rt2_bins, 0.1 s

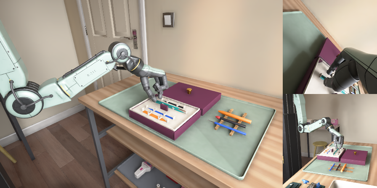R 586 -61 67, 10 -25 -96, 99 14 7, 3, tips 20 41 149, 21 73 150, 7 53 90, -13 48 79. Camera 206 -623 422, 42 79 -45, 86 -50 -7

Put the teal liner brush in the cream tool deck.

0 129 127 135 129 127 128 248 128 128 128 128 127 128 128 128 128 128 128 128
